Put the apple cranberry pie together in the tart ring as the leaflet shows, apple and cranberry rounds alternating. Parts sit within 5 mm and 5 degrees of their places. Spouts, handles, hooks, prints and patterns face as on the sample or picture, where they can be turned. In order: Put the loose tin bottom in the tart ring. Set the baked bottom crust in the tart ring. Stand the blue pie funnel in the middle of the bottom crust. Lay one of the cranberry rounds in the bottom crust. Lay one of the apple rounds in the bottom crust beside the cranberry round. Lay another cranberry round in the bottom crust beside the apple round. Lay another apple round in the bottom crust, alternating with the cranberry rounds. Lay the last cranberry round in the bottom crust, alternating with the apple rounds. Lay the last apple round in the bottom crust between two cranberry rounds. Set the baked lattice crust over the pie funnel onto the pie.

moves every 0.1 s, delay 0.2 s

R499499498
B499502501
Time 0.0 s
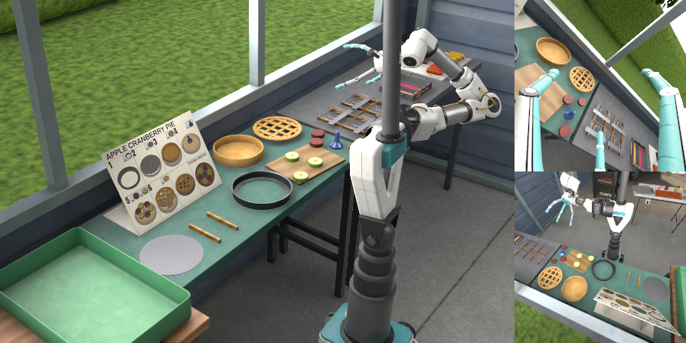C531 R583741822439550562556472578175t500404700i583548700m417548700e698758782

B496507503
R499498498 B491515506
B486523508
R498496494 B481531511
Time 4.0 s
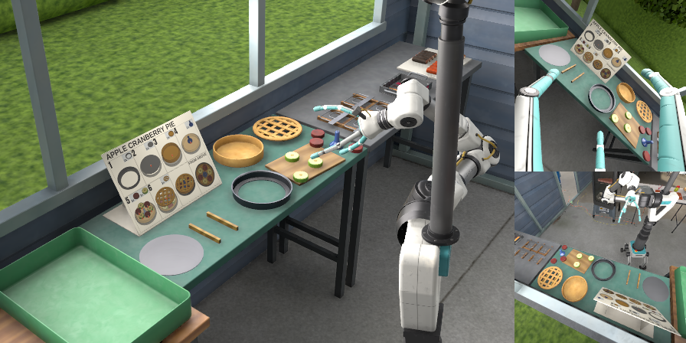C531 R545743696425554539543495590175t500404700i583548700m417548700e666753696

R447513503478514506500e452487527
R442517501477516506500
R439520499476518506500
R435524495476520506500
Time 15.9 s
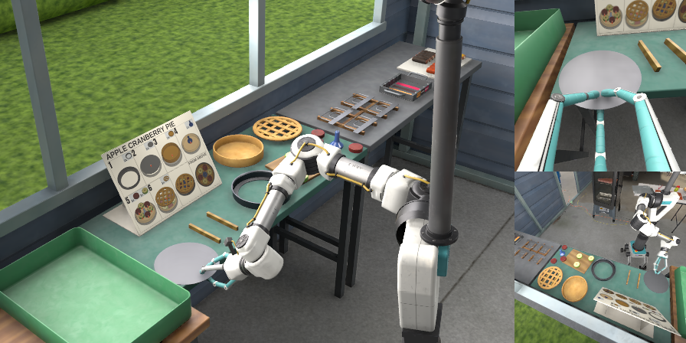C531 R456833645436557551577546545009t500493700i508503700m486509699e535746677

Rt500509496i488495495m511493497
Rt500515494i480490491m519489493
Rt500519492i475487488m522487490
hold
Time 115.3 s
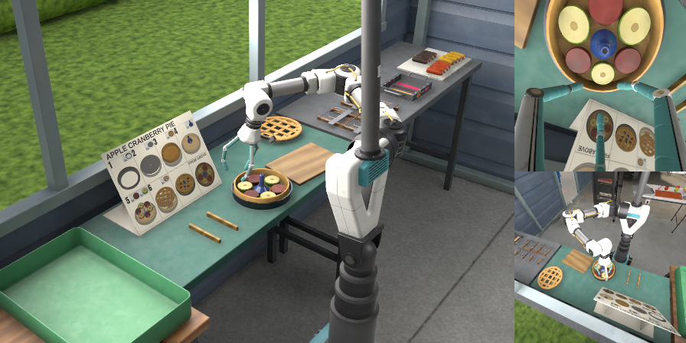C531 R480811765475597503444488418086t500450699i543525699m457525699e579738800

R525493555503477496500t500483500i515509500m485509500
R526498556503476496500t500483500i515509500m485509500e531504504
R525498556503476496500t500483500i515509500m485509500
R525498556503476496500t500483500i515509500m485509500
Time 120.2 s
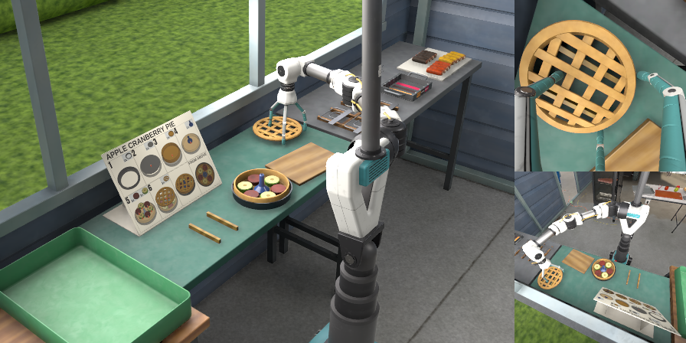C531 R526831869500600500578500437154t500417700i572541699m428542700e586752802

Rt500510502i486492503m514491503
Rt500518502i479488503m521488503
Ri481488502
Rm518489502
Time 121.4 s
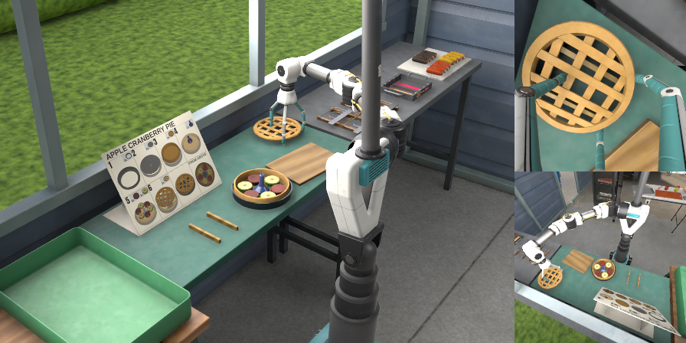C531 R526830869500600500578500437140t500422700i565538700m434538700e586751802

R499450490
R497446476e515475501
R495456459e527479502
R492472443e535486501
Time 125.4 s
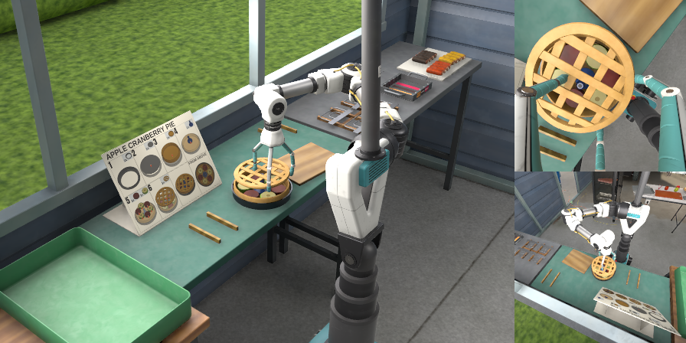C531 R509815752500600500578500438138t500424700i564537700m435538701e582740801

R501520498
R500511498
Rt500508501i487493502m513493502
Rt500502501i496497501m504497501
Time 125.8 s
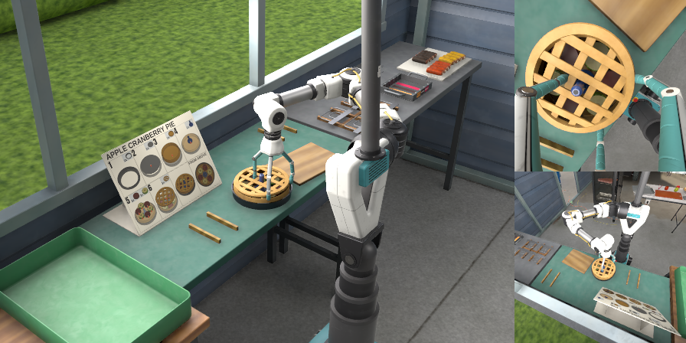C531 R509823751500600501578501438138t500425700i565538700m435539701e582743801

Rt500499500i500499500m499500500
R500499499t500498500i501500500m499500500
Rt500498500i501500500m498500500
Rt500498500i501501500m498501500
Rt500494500i505503500m495503500
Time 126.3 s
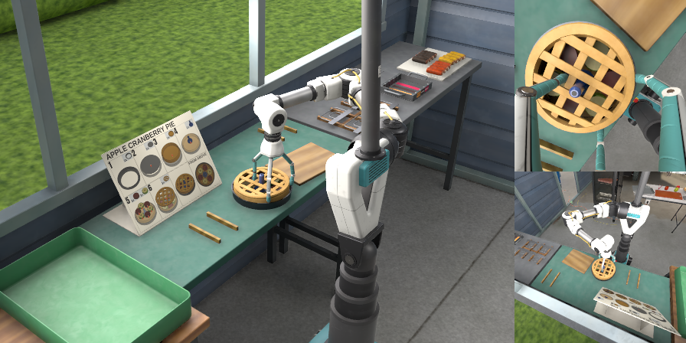C531 R508824752499600501578501438144t500422700i567539700m432540700e582744801

Rt500493500i507504500m494503500
Rt500494499m495502499
hold
hold
hold
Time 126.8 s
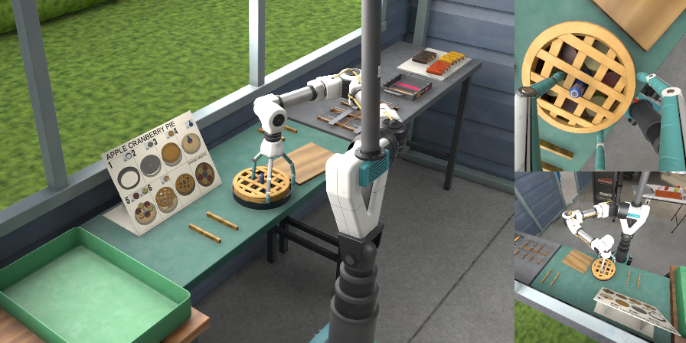C531 R508824752499600501578501438159t500414700i574544700m426543700e582744801

R500493499i501500499
R500486499
R500473498e504486500
R501463498
R504454495
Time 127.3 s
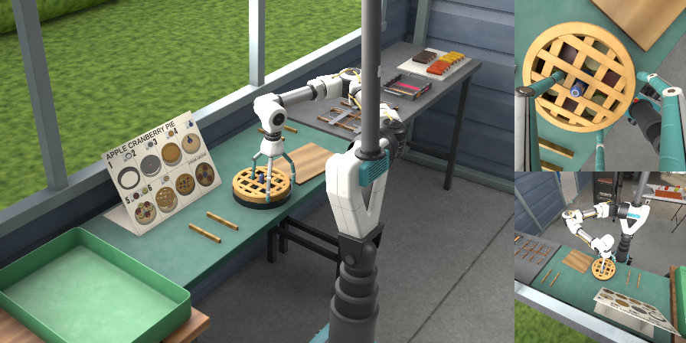C531 R508821752499600501578501438159t500414699i575544699m426543700e582742801

R508449492
R512449489
R515451487
R513461488
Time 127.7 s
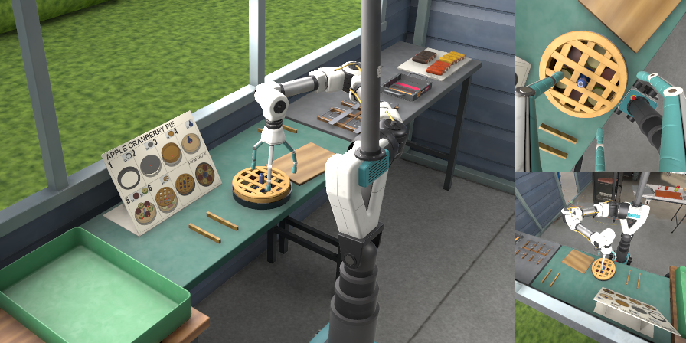C531 R510807751499600501578501438160t500414699i575544699m426543700e583735800

R510472491t500497500i502501500m498501500
R506484494t500492500i507503500m493504500
Rt500490500i508504500m491505500
hold
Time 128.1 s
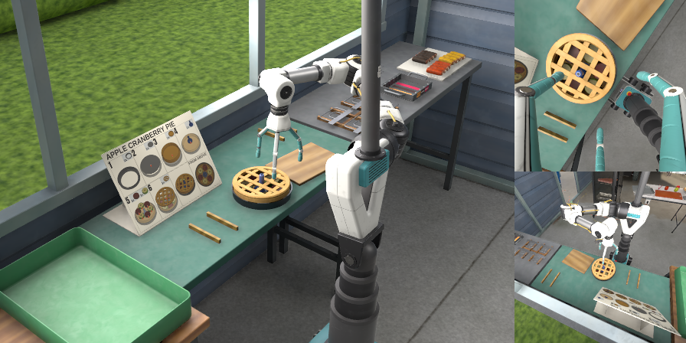C531 R514795747499600501578502438163t500412699i576544699m424544700e585730800

hold
hold
hold
hold
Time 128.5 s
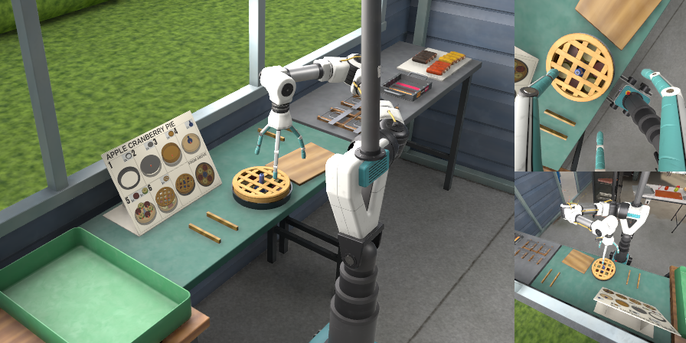C531 R514794747499600501578501438175t500403699i583548699m416548699e585730800

hold
hold
hold
hold
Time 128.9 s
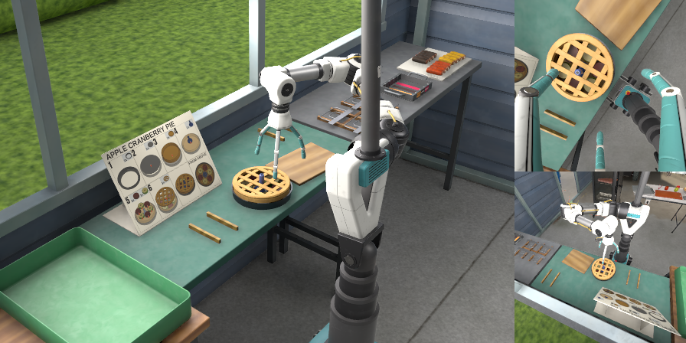C531 R514794747499600501578501438175t500403699i583548699m416548699e585730800

hold
hold
hold
hold
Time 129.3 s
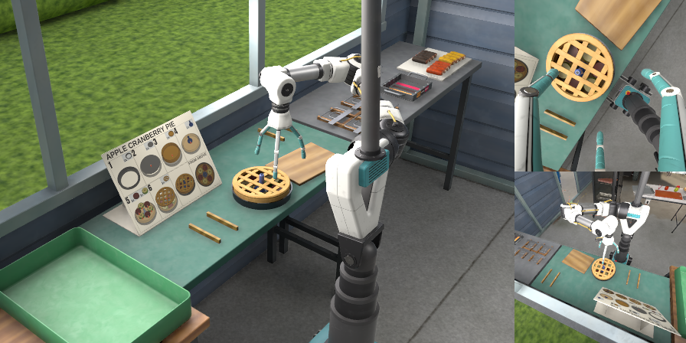C531 R514794747499600501578501438175t500403699i583548699m416548699e585730800

done
